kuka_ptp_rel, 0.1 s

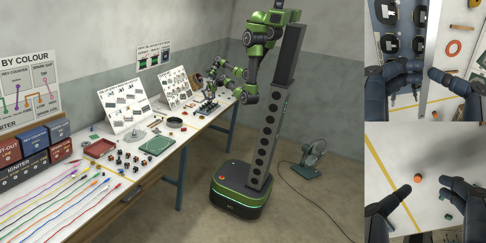R joints 15 14 87 41 -100 95, 549 -269 93, 0 0 -100, -20 -98 0, 44, tips 0 -31 145, 12 30 147, -12 31 147. L joints -38 -17 114 -41 -55 -129, 430 58 87, 29 1 -96, 96 3 29, 5, tips 0 12 128, 12 -10 130, -12 -10 130. Torso joints 704. Base. Camera -439 2006 914, 43 -78 -45, -85 -52 9

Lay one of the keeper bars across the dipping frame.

R: GRIP(44.0)
L: GRIP(0.0)
